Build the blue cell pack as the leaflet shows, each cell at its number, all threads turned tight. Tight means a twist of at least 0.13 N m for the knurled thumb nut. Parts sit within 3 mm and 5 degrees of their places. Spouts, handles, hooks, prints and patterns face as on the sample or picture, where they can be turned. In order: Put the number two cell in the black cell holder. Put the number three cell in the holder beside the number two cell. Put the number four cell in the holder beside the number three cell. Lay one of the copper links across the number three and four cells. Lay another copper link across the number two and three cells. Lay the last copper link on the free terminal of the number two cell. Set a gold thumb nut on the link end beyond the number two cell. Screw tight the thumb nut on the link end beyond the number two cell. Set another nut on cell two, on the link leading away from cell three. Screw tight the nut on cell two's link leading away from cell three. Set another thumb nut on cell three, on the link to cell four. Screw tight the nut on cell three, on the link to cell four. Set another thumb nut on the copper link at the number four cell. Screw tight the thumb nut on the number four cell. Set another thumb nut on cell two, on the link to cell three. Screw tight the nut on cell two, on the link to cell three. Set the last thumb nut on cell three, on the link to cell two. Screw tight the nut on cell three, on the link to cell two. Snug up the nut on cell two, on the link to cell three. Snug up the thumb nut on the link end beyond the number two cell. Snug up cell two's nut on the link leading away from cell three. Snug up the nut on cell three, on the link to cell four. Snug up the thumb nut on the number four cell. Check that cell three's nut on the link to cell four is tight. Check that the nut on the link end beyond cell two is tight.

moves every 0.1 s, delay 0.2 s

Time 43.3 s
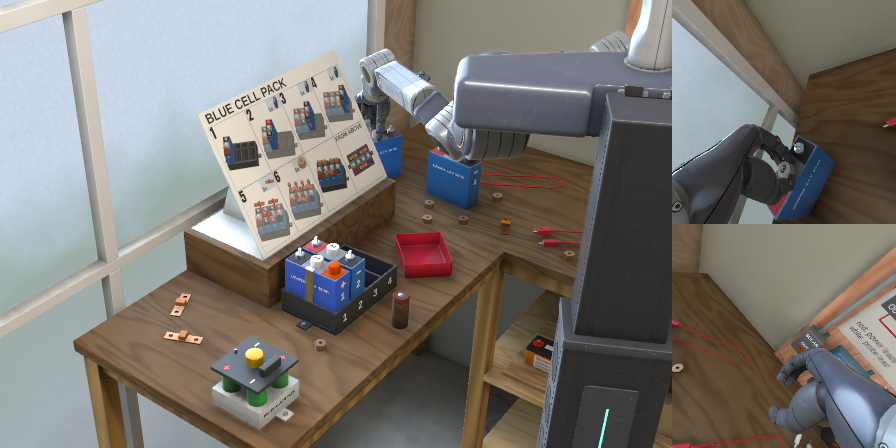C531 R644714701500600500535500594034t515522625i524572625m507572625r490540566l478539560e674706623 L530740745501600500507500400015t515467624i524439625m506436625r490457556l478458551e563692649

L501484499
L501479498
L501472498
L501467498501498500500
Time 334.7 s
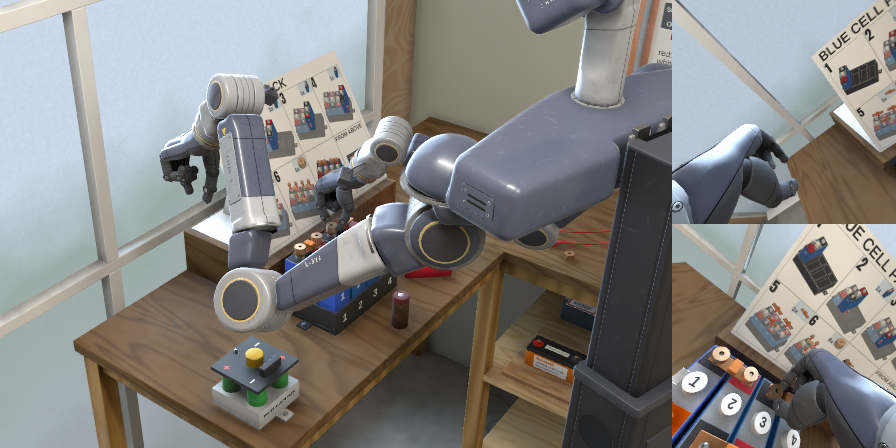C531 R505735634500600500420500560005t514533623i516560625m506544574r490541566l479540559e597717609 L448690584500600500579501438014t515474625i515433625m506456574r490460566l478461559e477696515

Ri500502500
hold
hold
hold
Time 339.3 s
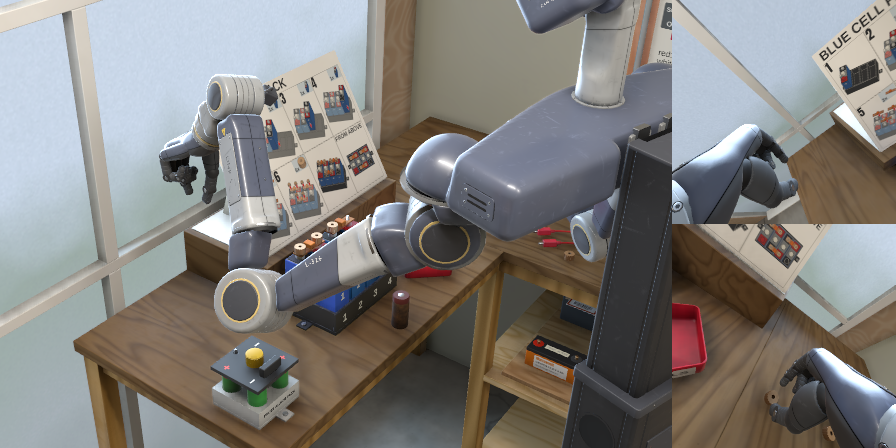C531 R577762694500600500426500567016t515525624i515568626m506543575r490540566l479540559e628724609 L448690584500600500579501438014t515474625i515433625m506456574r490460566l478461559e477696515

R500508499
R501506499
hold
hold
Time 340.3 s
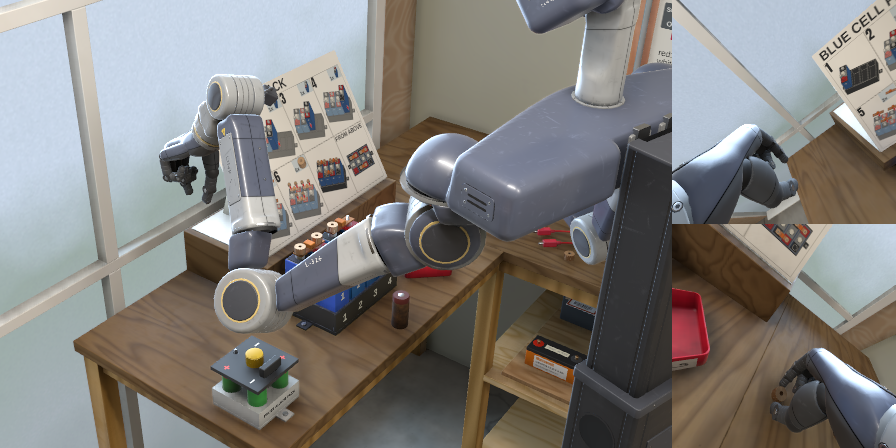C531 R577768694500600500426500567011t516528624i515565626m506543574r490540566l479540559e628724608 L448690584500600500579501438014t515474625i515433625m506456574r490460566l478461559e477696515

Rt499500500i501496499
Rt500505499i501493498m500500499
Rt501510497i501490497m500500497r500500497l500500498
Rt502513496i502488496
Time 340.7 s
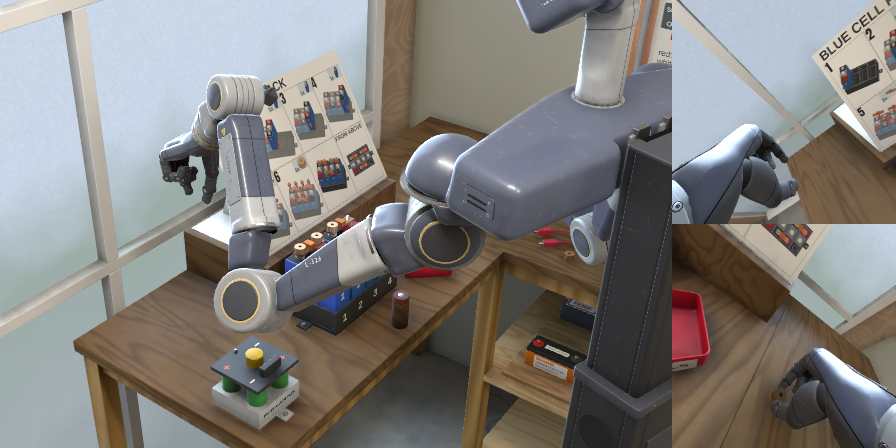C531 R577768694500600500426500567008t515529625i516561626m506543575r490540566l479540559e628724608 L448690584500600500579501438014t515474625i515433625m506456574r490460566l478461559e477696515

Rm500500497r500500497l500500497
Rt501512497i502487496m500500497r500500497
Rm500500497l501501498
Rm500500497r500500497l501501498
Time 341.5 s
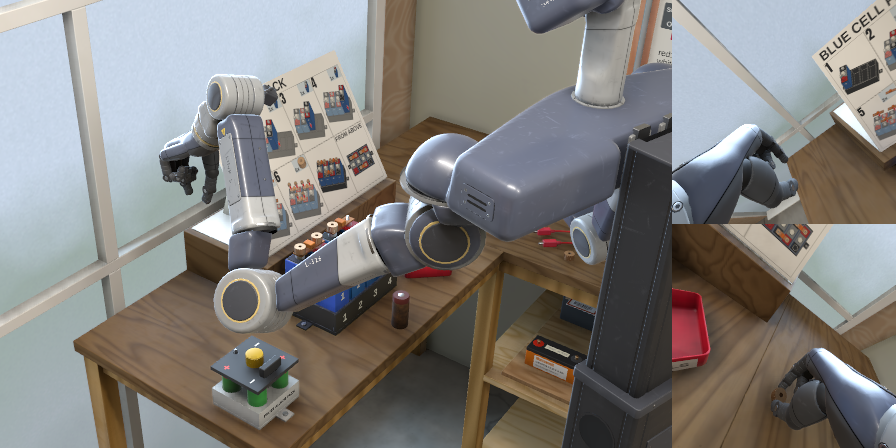C531 R577768694500600500426500567007t516530624i515560626m507544568r490540560l479541554e628724608 L448690584500600500579501438014t515474625i515433625m506456574r490460566l478461559e477696515

R501490500
R500484500m500500497r500501498l500501498
R499476499e503496507
R498466497
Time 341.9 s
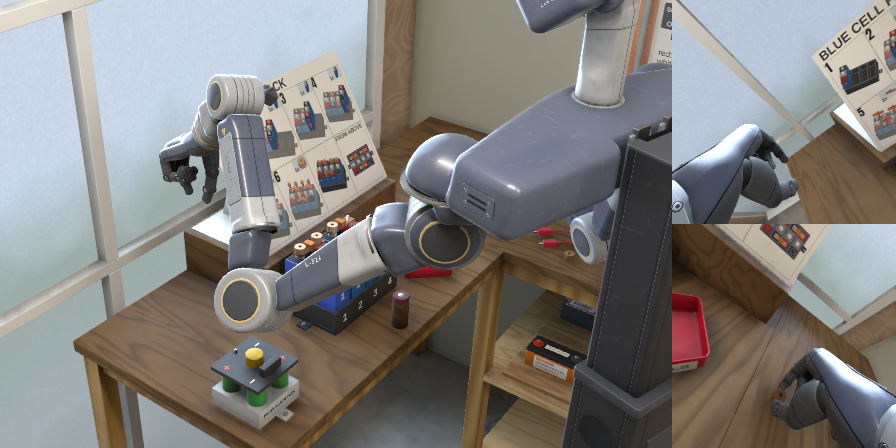C531 R577765694500600500426500567007t515530624i516560626m507544565r490541557l479541552e628724608 L448690584500600500579501438014t515474625i515433625m506456574r490460566l478461559e477696515

R493458494500499500500m500501499r499502499
R486453488
R478455481500498499500
R470461476
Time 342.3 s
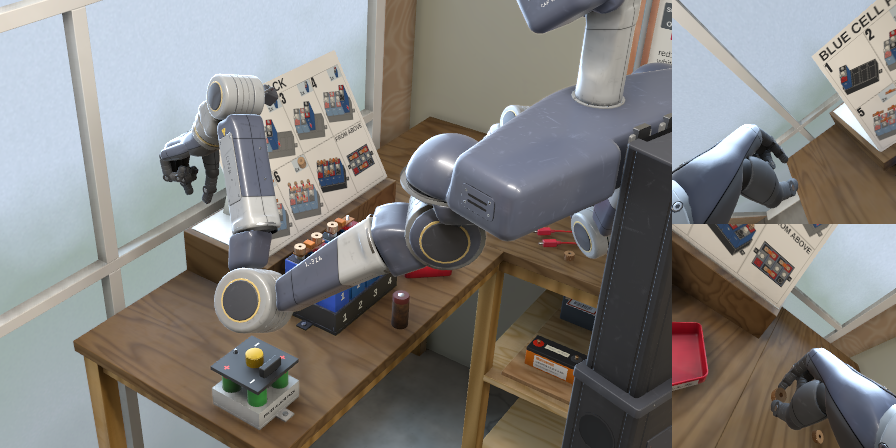C531 R575750692500600500425500566007t515530624i516560626m507544563r490543556l478541551e628723610 L448690584500600500579501438014t515474625i515433625m506456574r490460566l478461559e477696515

R465469472499498500500
R461475469
R460481467500499500500
R459485466500498500500
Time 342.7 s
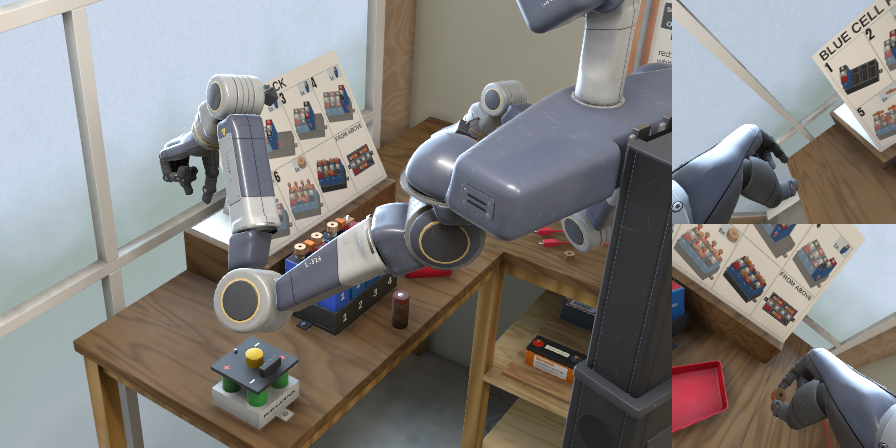C531 R561734682500600500424500565007t515530624i516560626m507545563r490543556l478542551e624721613 L448690584500600500579501438014t515474625i515433625m506456574r490460566l478461559e477696515

R458486466
R458487466500498500500e482493506
R458487466500498501500
R458488466
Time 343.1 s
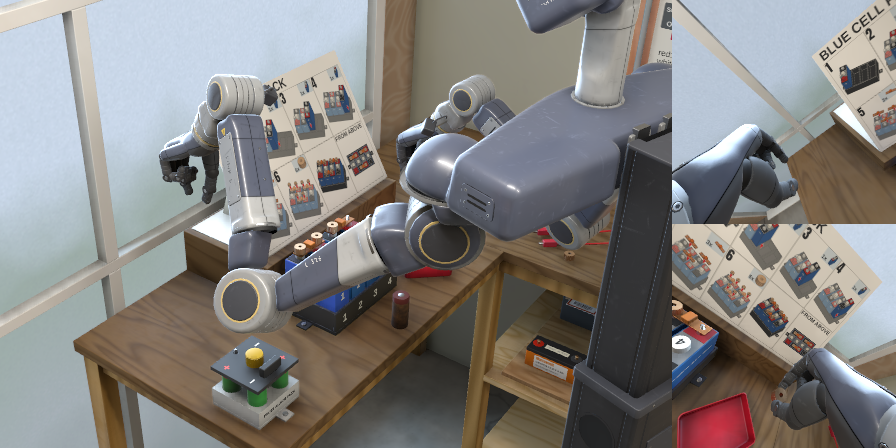C531 R543728667501600500422501563007t515530624i516560626m507545563r490543556l478542551e617720614 L448690584500600500579501438014t515474625i515433625m506456574r490460566l478461559e477696515

R458490465500498500500
R458493465500498500500
R461500469
R468509474500499501500t502513496i502488496
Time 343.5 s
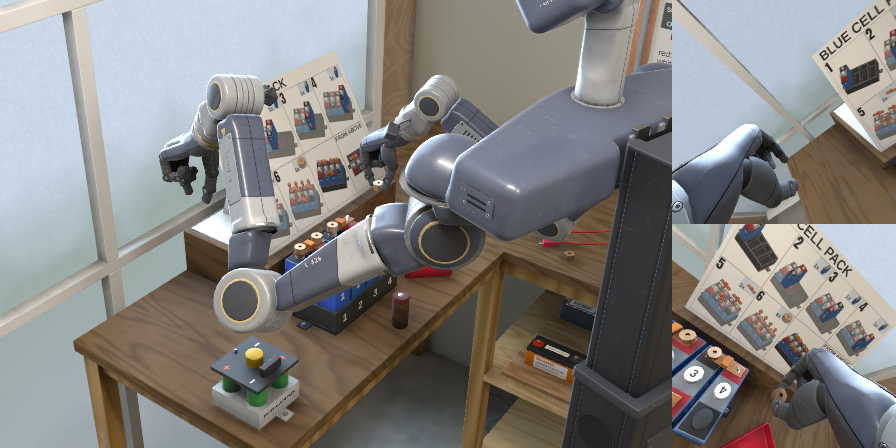C531 R524723652501600500421500561007t515530624i516560626m507545563r490543556l478542551e607716616 L448690584500600500579501438014t515474625i515433625m506456574r490460566l478461559e477696515

R479515482
R492516491
R500512498500499500500
hold
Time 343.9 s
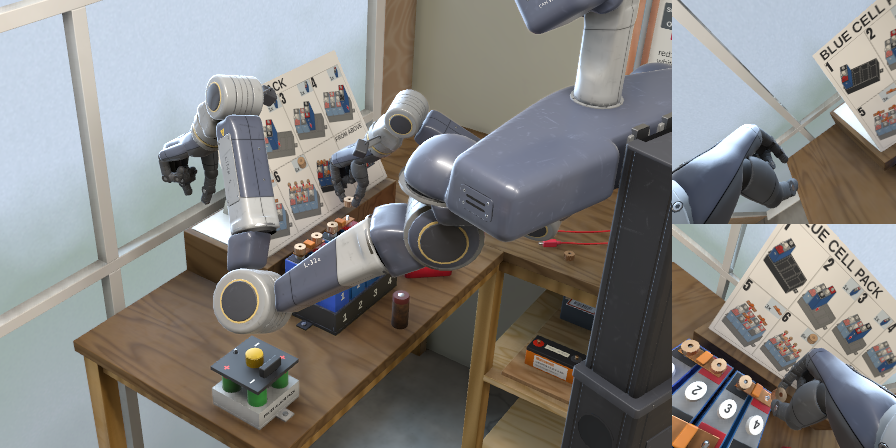C531 R511727642500600500420500560007t516531624i515560626m507545563r490543556l478542551e599715614 L447690584500600500579501438014t515474625i515433625m506456574r490460566l478461559e477696515

R501500500
hold
hold
hold
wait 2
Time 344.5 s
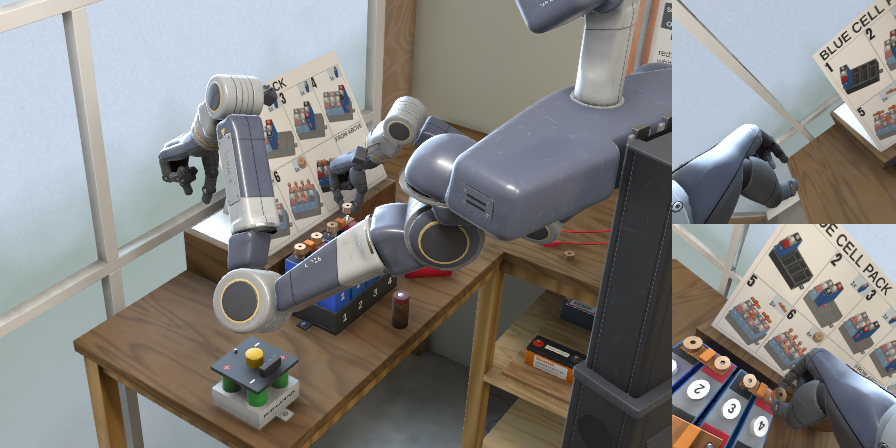C531 R511730642500600500419500559007t516531624i515560626m507545563r490543556l478542551e600716613 L447690584500600500579501438014t515474625i515433625m506456574r490460566l478461559e477696515

hold
R502501500
R502503500t500512497
R502505500
R502506500
R501506500
R501506500
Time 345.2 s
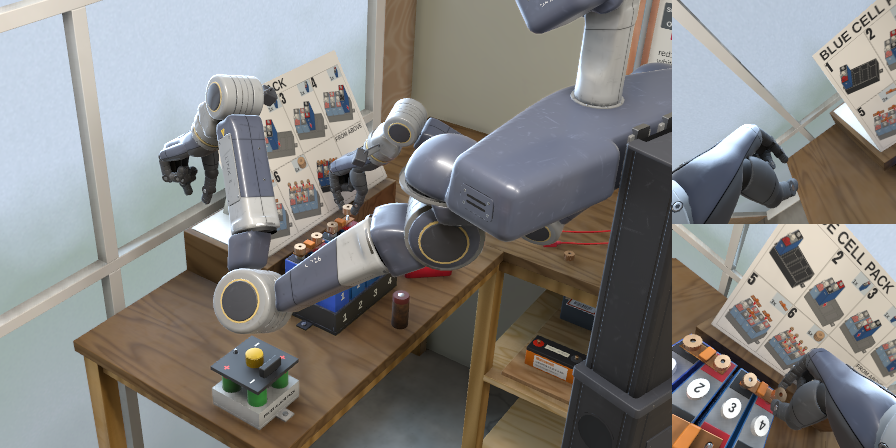C531 R511731642500600500419500559007t516530624i515560626m507545563r490543556l478542551e600716612 L447690584500600500579501438014t515474625i515433625m506456574r490460566l478461559e477696515

R501505500
R502504500
hold
hold
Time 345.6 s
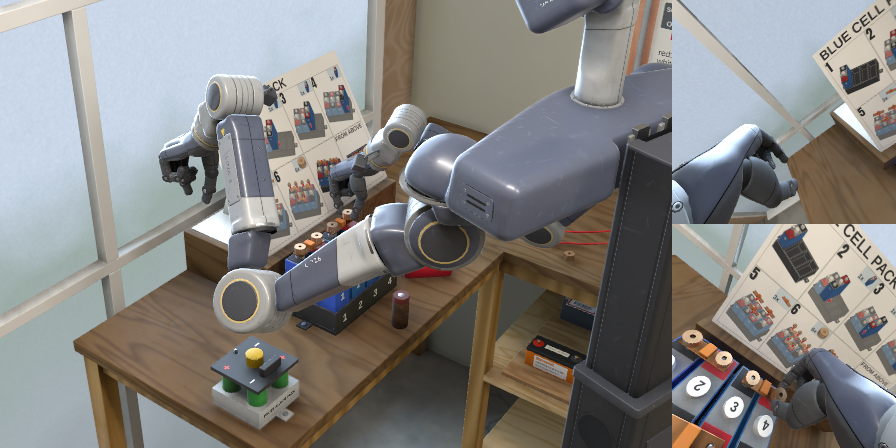C531 R511734643500600500419500559007t516531624i515560626m507545563r490543556l478542551e601717612 L447690584500600500579501438014t515474625i515433625m506456574r490460566l478461559e477696515

Rt500506498i501494498m500500501r500500501l500500501
Rt500496500i500504500m500500502r500499502l500499502
Rt498495500i501504500m500500503
Rt494496500i506503500r500499502l501499502
Rt489501500i510499500m500500503r500500502l501500502
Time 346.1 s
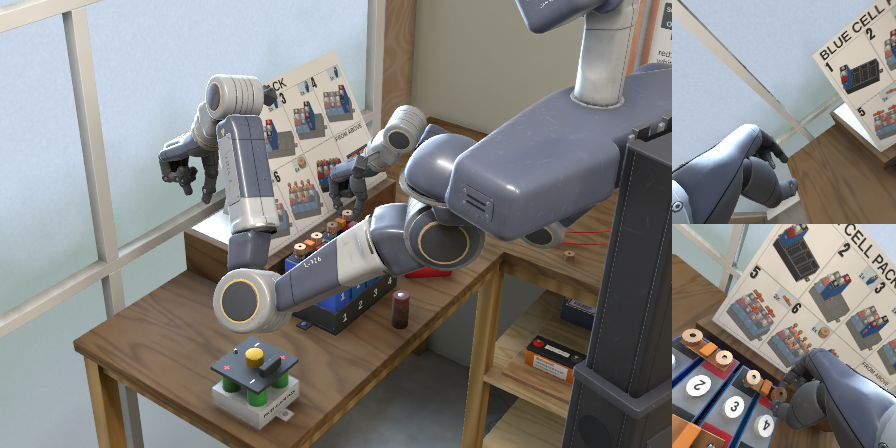C531 R511734643500600500419500559009t516529624i516562626m507545564r490542557l478541552e601717611 L447690584500600500579501438014t515474625i515433625m506456574r490460566l478461559e477696515

Rt487505500i512495500
Rt491507500i509493500r500500502
Rt499509500i502491499m500500501l500500501
Rt507512499i496488497
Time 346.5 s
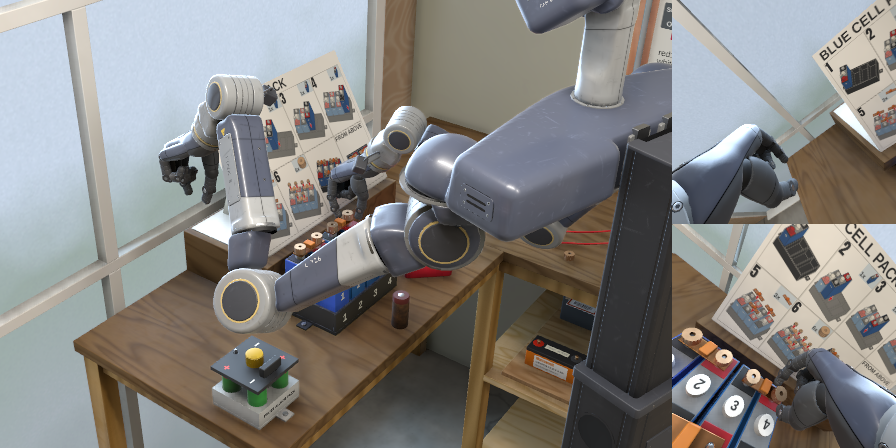C531 R511735643500600500419500559009t504529625i527561626m507545567r490542559l478541554e601717611 L447690584500600500579501438014t515474625i515433625m506456574r490460566l478461559e477696515

Rt510513498i493486495m500500501
Rt510507499i494490497
Rr500500501l501500501
R501499499t511506498i495490496m500500501
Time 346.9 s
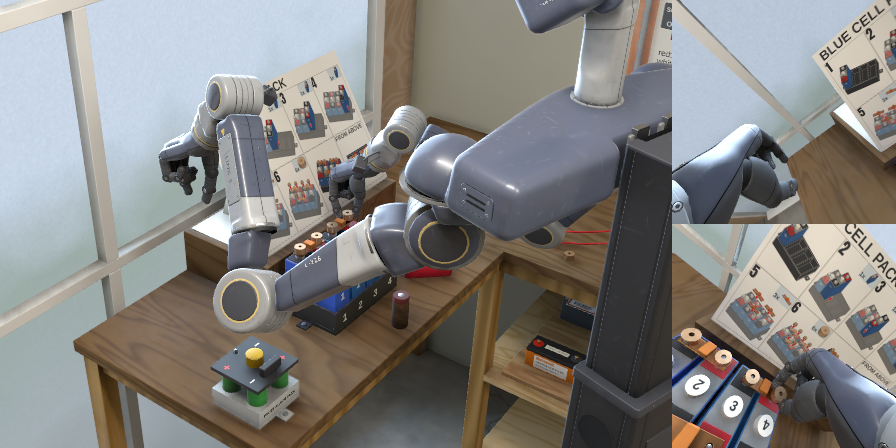C531 R511735643500600500420500559000t505537624i527556626m507545568r490542560l478541555e601717611 L447690584500600500579501438014t515474625i515433625m506456574r490460566l478461559e477696515

Rt511508498i495490496
Rt511509497i494489495
Rt511510497i494489495
Rt511511496i495488495
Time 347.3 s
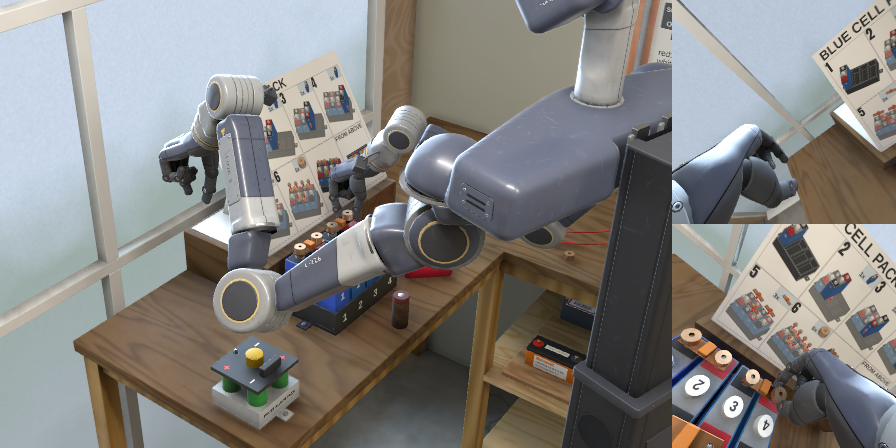C531 R511734643500600500419500559003t508533625i524558626m507545569r490542561l479541556e601717611 L447690584500600500579501438014t515474625i515433625m506456574r490460566l478461559e477696515

hold
Rt508513496i499487496
Rt504499500i499501500
Rt503496500i499504500
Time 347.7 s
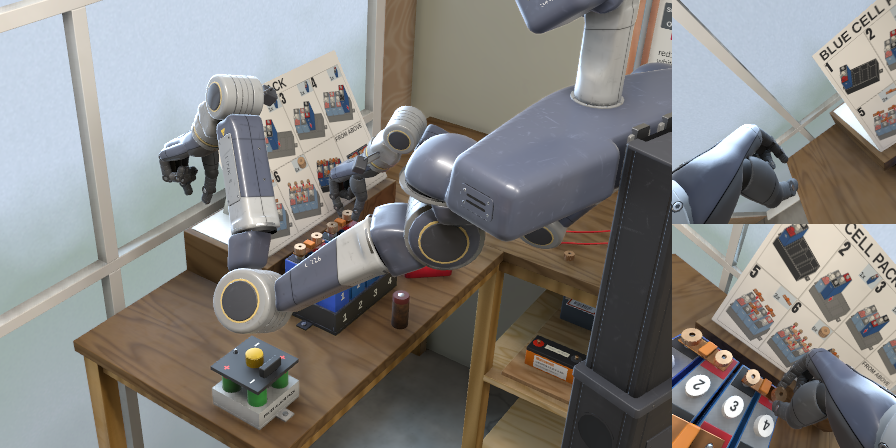C531 R511735643500600500419500559007t514531625i517560626m507545569r490542561l479541556e601717611 L447690584500600500579501438014t515474625i515433625m506456574r490460566l478461559e477696515

Rt501495500
Rt496497500i502502500
Rt490500500i508500500
Rt486504500i513496500
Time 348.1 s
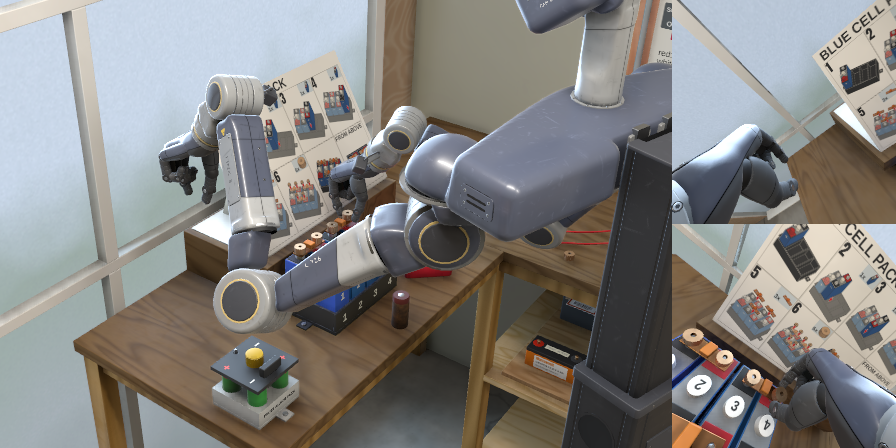C531 R511734642500600500419500559012t517527625i515564626m507545569r490542561l479541556e601717611 L447690584500600500579501438014t515474625i515433625m506456574r490460566l478461559e477696515

Rt487506500i512494500
Rt495508500i506492499
Rt504511499i498490498
Rt509513498i493486496
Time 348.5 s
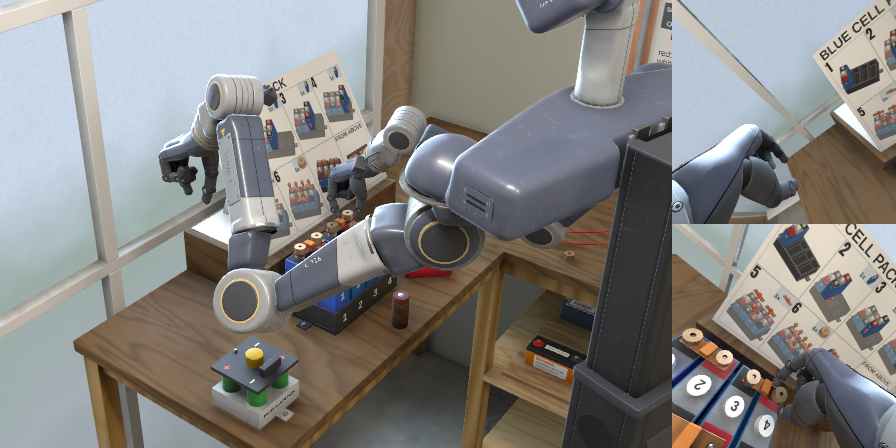C531 R511734643500600500419500559008t502530625i529561627m507545569r490542561l479541556e601717611 L447690584500600500579501438014t515474625i515433625m506456574r490460566l478461559e477696515

Rt511508499
hold
Rt511507498i495490496
Rt511508498i495490496
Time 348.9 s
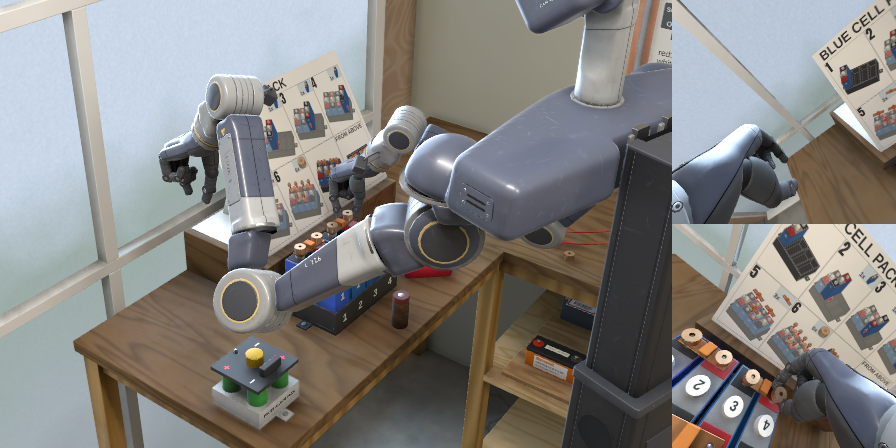C531 R511734643500600500419500559000t505536625i526556626m507545569r490542561l479541556e601717611 L447690584500600500579501438014t515474625i515433625m506456574r490460566l478461559e477696515

Rt511509497i494490495
Rt511510497i494489495
Rt512511496
Ri496487496
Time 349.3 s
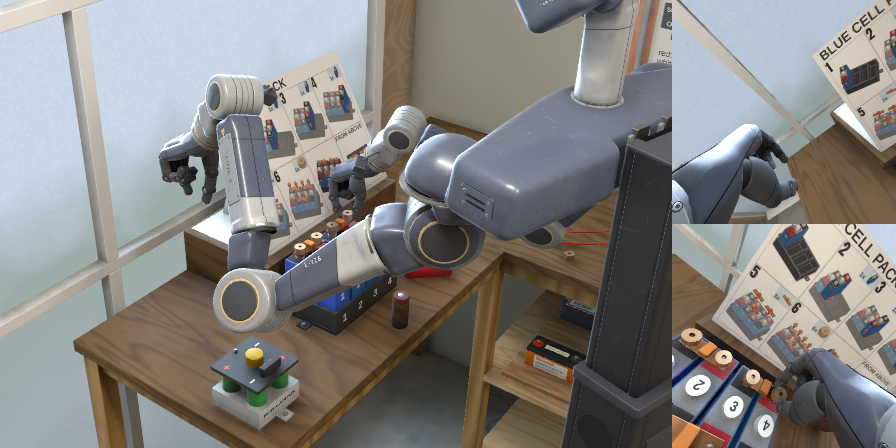C531 R511734643500600500419500559004t508533625i523559626m507545569r490542561l479541556e601717611 L447690584500600500579501438014t515474625i515433625m506456574r490460566l478461559e477696515

Rt509513496
Rt504500500i498500500
Rt502497500i499502500
Rt501495499i499504499
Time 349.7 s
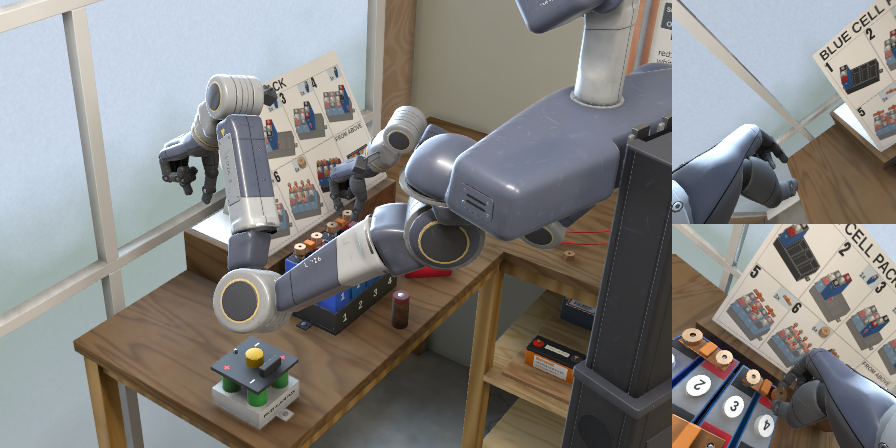C531 R511734643500600500419500559007t516531625i515561627m507545569r490542561l479541556e601717611 L447690584500600500579501438014t515474625i515433625m506456574r490460566l478461559e477696515

Rt499496499i501503499
Rt493498500i507501499
Rt487503500i512498500
Rt486506500i513494500
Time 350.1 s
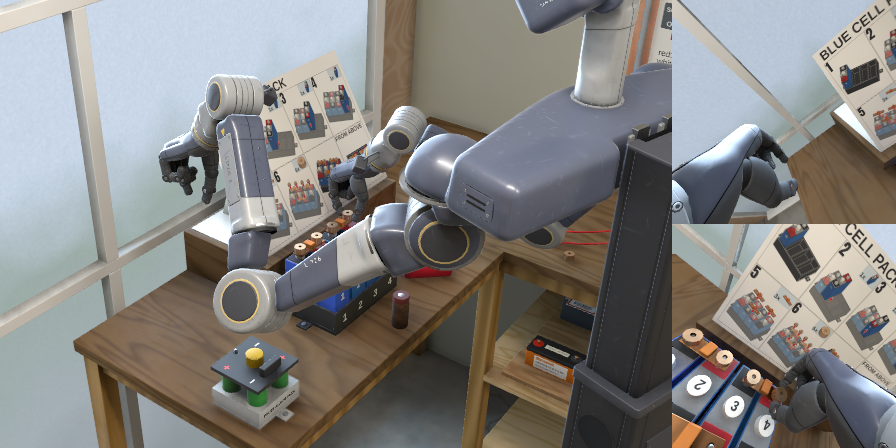C531 R511734642500600500419500559013t517526624i516564626m507545569r490542561l479541556e601717611 L447690584500600500579501438014t515474625i515433625m506456574r490460566l478461559e477696515

Rt491508500i508493500
Rt500510500i500491499
Rt507512499i494487497
Rt510512498i493485495
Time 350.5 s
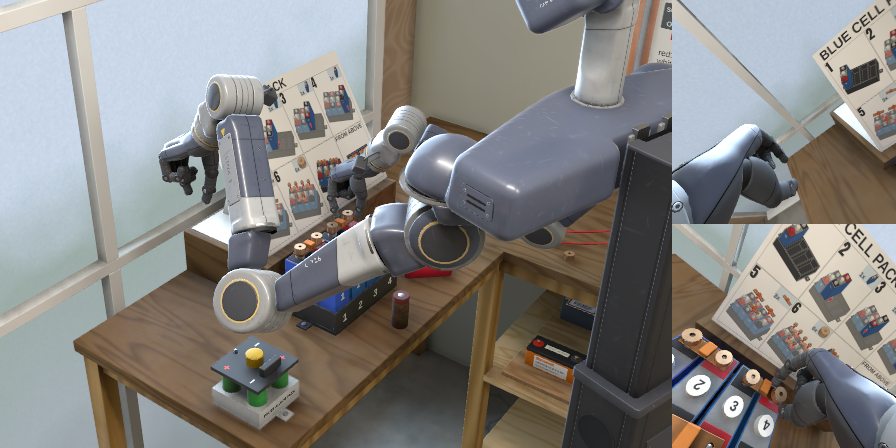C531 R511734643500600500419500559007t503531624i529560626m507545569r490542561l479541556e601717611 L447690584500600500579501438014t515474625i515433625m506456574r490460566l478461559e477696515

Rt511507499i495490497
Rt511507499
Rt511507498i494490496
Rt511508498
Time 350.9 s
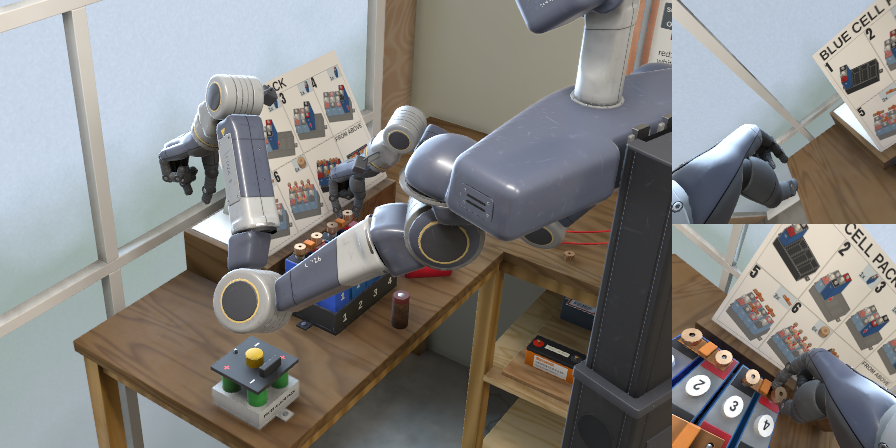C531 R511734643500600500419500559000t505536624i526556626m507545569r490542561l479541556e601717611 L447690584500600500579501438014t515474625i515433625m506456574r490460566l478461559e477696515

Rt512509497i494489495
Ri495489495
Rt511512496i495488495
Rt510513496
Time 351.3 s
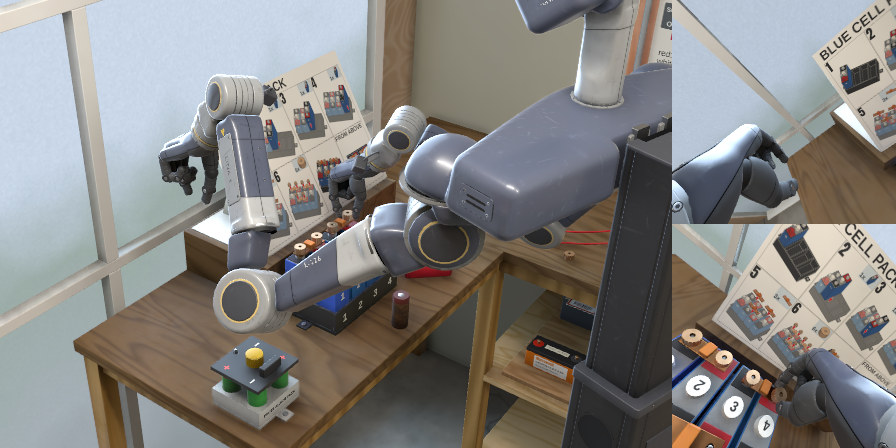C531 R511734643500600500419500559005t509532625i521559626m507545569r490542561l479541556e601717611 L447690584500600500579501438014t515474625i515433625m506456574r490460566l478461559e477696515

hold
Rt503499500i500501500
Rt501496500i499504500
Rt500495500
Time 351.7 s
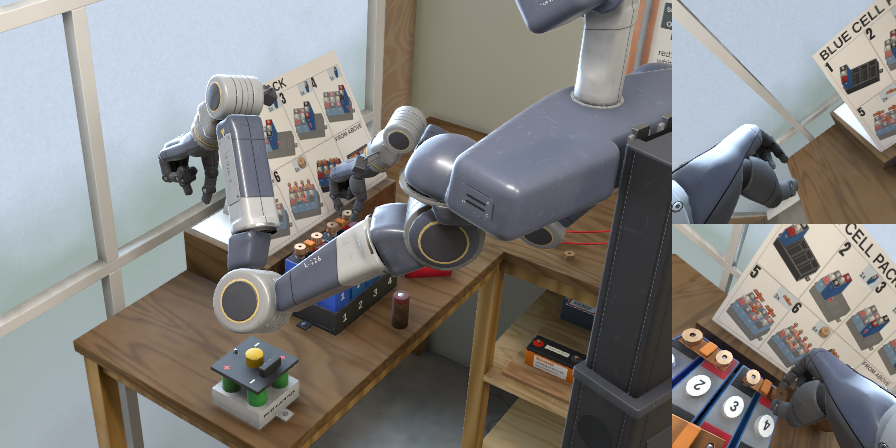C531 R511734643500600500419500559007t517531625i515561626m507545569r490542561l479541556e601717611 L447690584500600500579501438014t515474625i515433625m506456574r490460566l478461559e477696515

Rt495497500i504502500
Rt489501500i510499500
Rt485505500i513495500
Rt489507499i511493499
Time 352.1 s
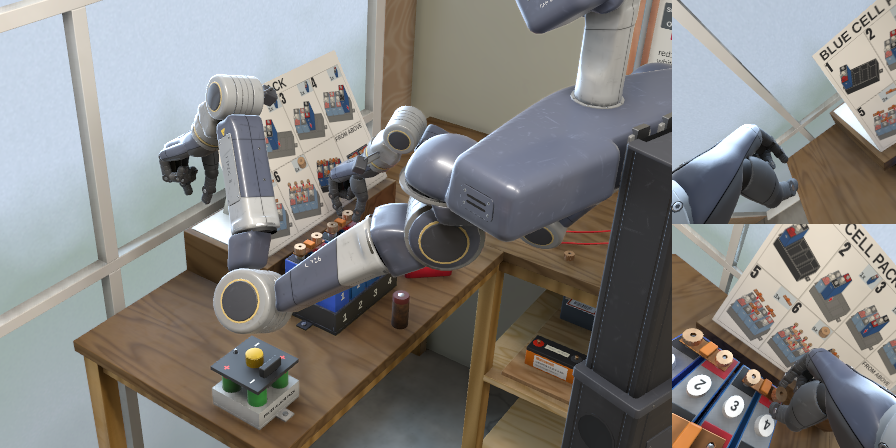C531 R511734642500600500419500559013t515526625i517564626m507545569r490542561l479541556e601717611 L447690584500600500579501438014t515474625i515433625m506456574r490460566l478461559e477696515

Rt497508499i504492499
Rt505511499i497489498
Rt509513498i493486496
Rt511508500i494489497
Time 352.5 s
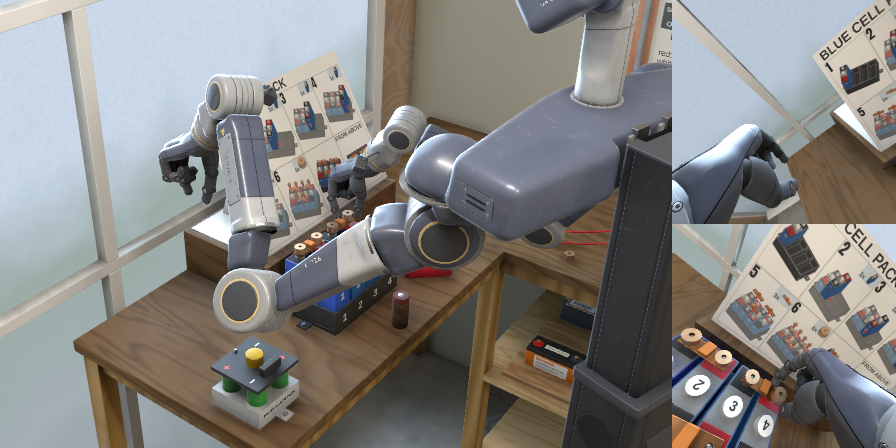C531 R511734643500600500420500559003t503534624i529558626m507545569r490542561l479541556e601717611 L447690584500600500579501438014t515474625i515433625m506456574r490460566l478461559e477696515

Rt510507499
Rt511507499i495490496
Rt511508497i494490495
Rt512509497i494490495
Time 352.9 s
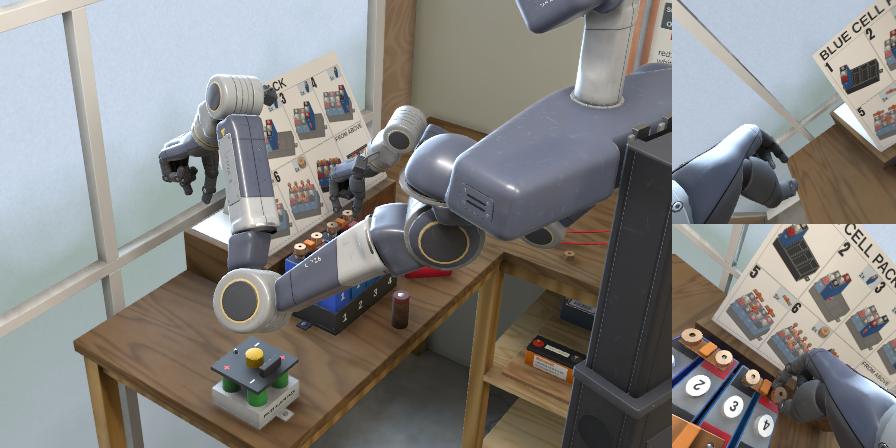C531 R511734643500600500419500559001t505535625i526557627m507545569r490542561l479541556e601717611 L447690584500600500579501438014t515474625i515433625m506456574r490460566l478461559e477696515

Ri494489495
Rt511511496i495488495
Rt510513496
Rt509514496i499487496
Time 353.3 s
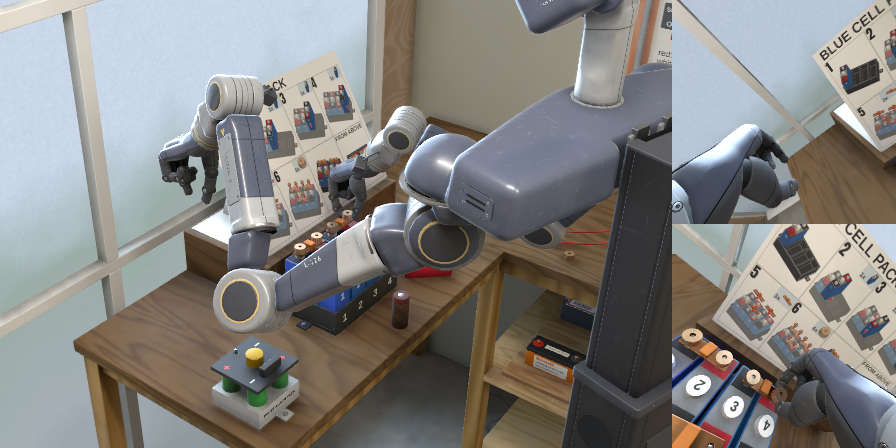C531 R511734643500600500419500559006t510531625i520560626m507545569r490542561l479541556e601717611 L447690584500600500579501438014t515474625i515433625m506456574r490460566l478461559e477696515

Rt504500500i499500500
Rt502497500i499503500
Rt501495500i499504500
Rt497496499i502502499
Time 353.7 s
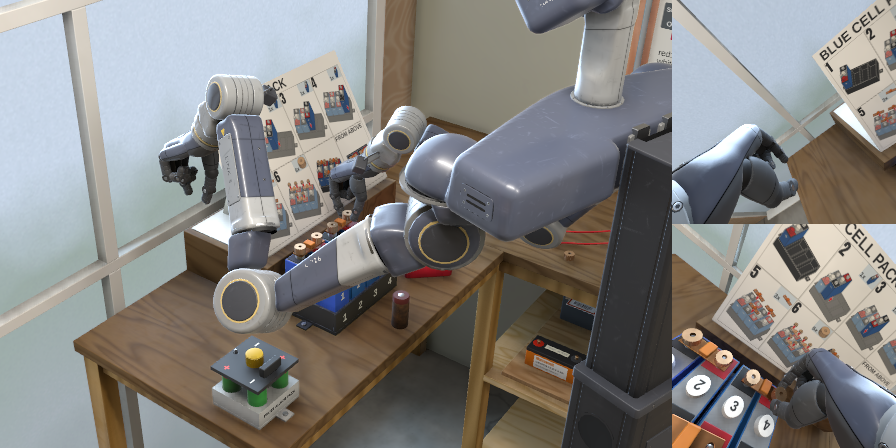C531 R511734643500600500419500559008t517530625i516562626m507545569r490542561l479541556e601717611 L447690584500600500579501438014t515474625i515433625m506456574r490460566l478461559e477696515

R501500500t491499500i507500500
Rt486503500i512497500
Rt486506500i512494500
Rt493508499i507493499
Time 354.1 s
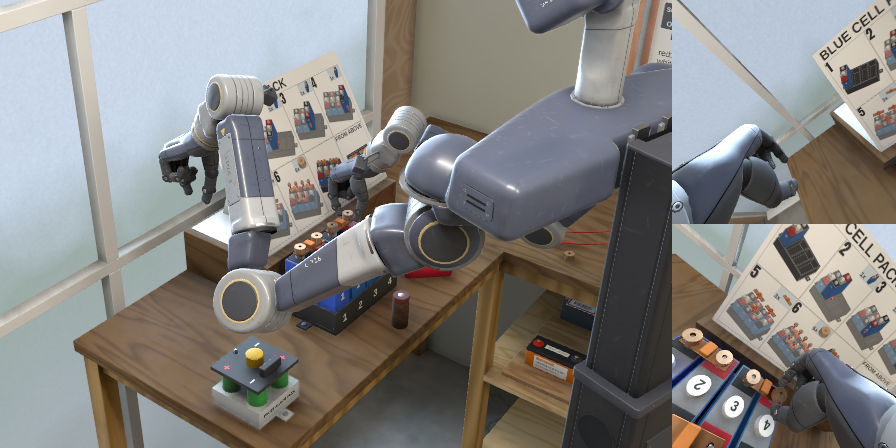C531 R511735643500600500419500559013t512526625i520564626m507545569r490542561l479541556e601717611 L447690584500600500579501438014t515474625i515433625m506456574r490460566l478461559e477696515

Rt502510499i500490498
Rt508513499i494487497
Rt510512498i493486496
Rt511508499i495490497
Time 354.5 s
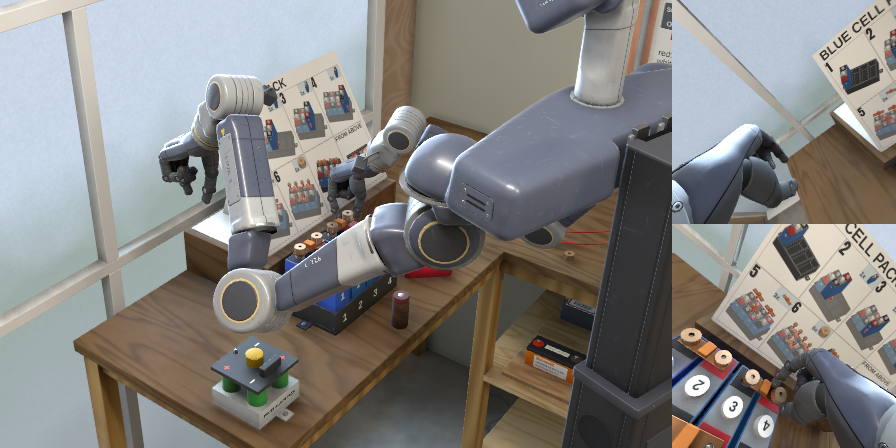C531 R511735643500600500420500559001t504535624i528556625m507545569r490542561l479541556e601717611 L447690584500600500579501438014t515474625i515433625m506456574r490460566l478461559e477696515

Ri495491497
Rt512507498i495491496
Ri494490495
Rt512510497i495489495
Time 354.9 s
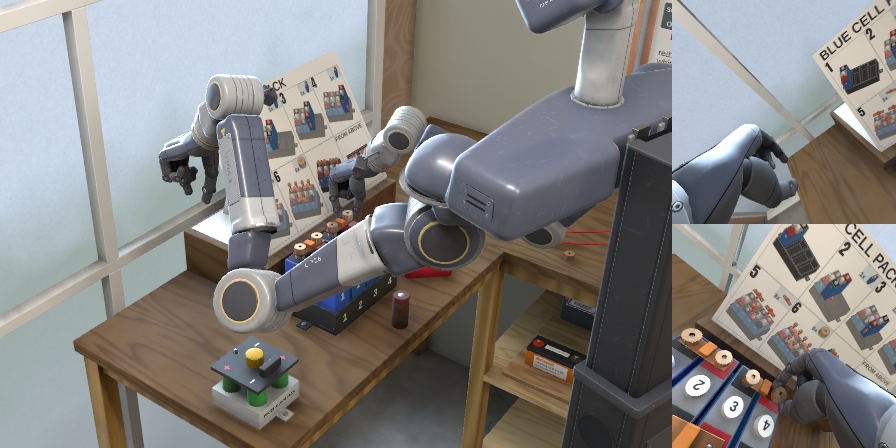C531 R511735643500600500419500559001t505535625i525557627m507545569r490542561l479541556e601717611 L447690584500600500579501438014t515474625i515433625m506456574r490460566l478461559e477696515

Rt511511496i495489495
Rt511513496i496488496
hold
Rt508514496
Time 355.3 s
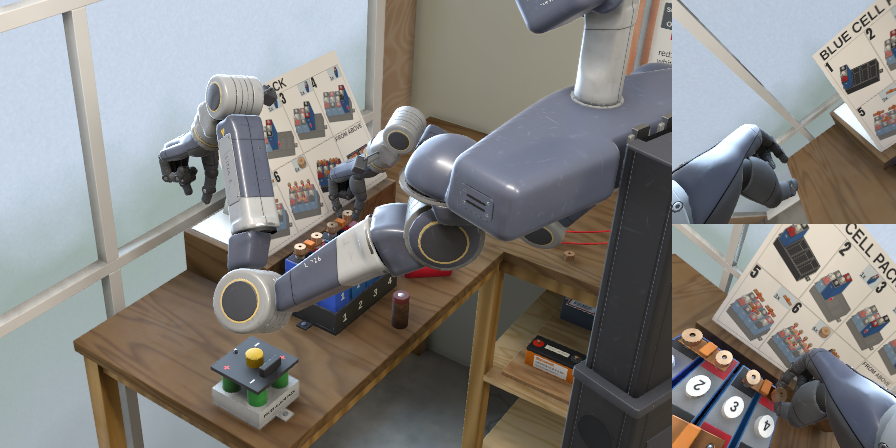C531 R511735643500600500419500559007t511531625i519560626m507545569r490542561l479541556e601717611 L447690584500600500579501438014t515474625i515433625m506456574r490460566l478461559e477696515

Rt502498500i499501500
Rt501495500i499504500
Rt499495500i500504500
Rt494498499i505502499
